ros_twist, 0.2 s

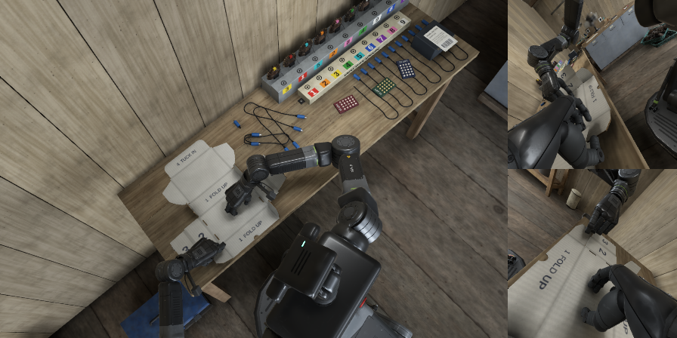R 420 -136 17, 1 1 -100, 30 95 1, 37, tips 15 24 124, 24 77 126, 6 74 125, -10 40 66, -21 39 59. L 383 64 27, -4 -18 -98, 21 96 -18, 16, tips 17 -25 105, 17 -69 107, 6 -44 75, -10 -40 66, -22 -39 60. Base. Camera 6 135 1484, 29 -26 -92, -81 -59 -9

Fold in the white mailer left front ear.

right_twist: {linear: {x: -0.001, y: -0.002, z: 0.000}, angular: {x: 0.00, y: 0.00, z: 0.00}}
right_gripper: {position: 0.035}
right_thumb: {thumb_x: 0.000, thumb_y: -0.010, thumb_z: 0.001}
right_index: {index_x: 0.000, index_y: 0.000, index_z: 0.000}
right_middle: {middle_x: 0.000, middle_y: 0.008, middle_z: 0.000}
right_ring: {ring_x: 0.000, ring_y: 0.000, ring_z: 0.000}
right_little: {little_x: 0.000, little_y: 0.000, little_z: 0.000}
left_twist: {linear: {x: 0.013, y: 0.050, z: -0.035}, angular: {x: 0.00, y: 0.00, z: 0.00}}
left_gripper: {position: 0.010}
left_thumb: {thumb_x: 0.000, thumb_y: 0.000, thumb_z: 0.000}
left_index: {index_x: 0.000, index_y: 0.000, index_z: 0.000}
left_middle: {middle_x: 0.000, middle_y: 0.000, middle_z: 0.000}
left_ring: {ring_x: 0.000, ring_y: 0.000, ring_z: 0.000}
left_little: {little_x: 0.000, little_y: 0.000, little_z: 0.000}
cmd_vel: {linear: {x: 0.000, y: 0.000}, angular: {z: 0.00}}
